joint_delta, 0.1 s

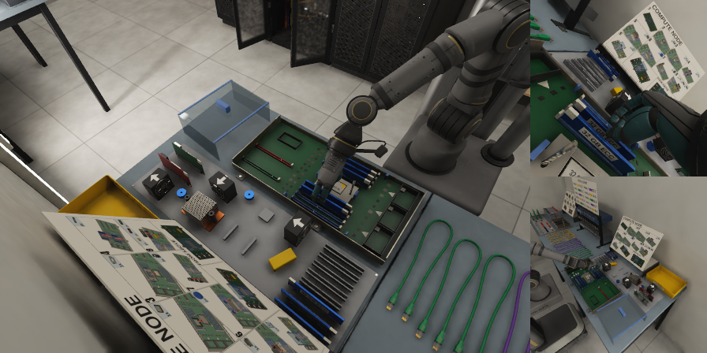R joints 15 -3 -17 124 57 27 -77, 457 -151 51, 19 0 -98, 98 0 19, 9, tips 13 28 105, 18 51 106, 3 50 105. Torso joints 368. Base. Camera 824 6 684, -42 -40 -81, -63 77 -5

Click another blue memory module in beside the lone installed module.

R501495503491474507529501t500500500i500500500m500500500 B500500500
